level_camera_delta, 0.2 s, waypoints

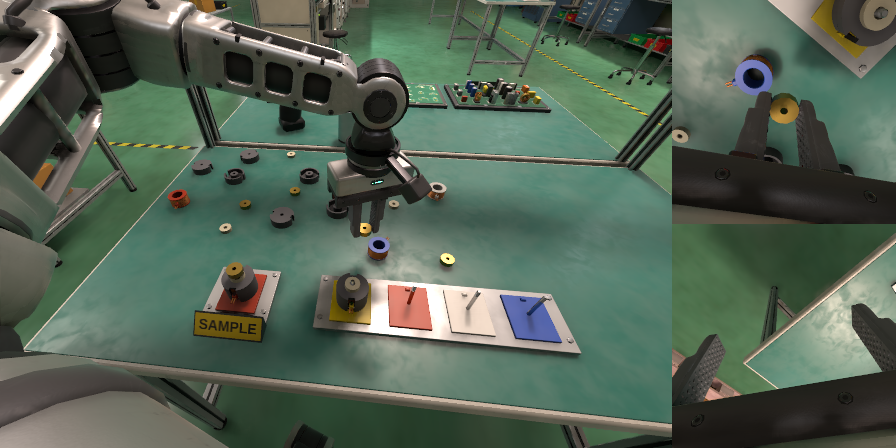R 469 119 -60, -1 100 0, -82 -1 58, 110. L 47 320 319, 1 100 1, -95 1 -30, 23. Base. Head 24 45. Camera 400, 0 70 71, 100 0 0

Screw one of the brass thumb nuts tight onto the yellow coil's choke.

R500500500 L485484440499468500490 B500500500 E499500
